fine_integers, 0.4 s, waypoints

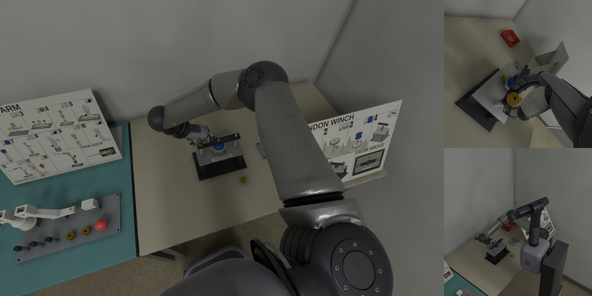R 504 -118 170, 2 0 -100, -11 -99 0, 37, tips 12 15 104, 20 64 105, 5 65 105, -8 34 55. Base. Head -24 57. Camera 115 -29 743, 49 -22 -84, -41 -91 0
50397,-11791,16956,-31368,1698,-268,3746,1218,1456,10393,1982,6437,10538,504,6486,10506,-828,3400,5531,0,0,0,-4189,10017

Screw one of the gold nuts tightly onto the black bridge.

50290,-11735,16933,-28059,-14222,-161,3785,1227,1450,10395,1974,6453,10533,408,6432,10492,-880,3426,5487,-34,53,0,-4186,9993
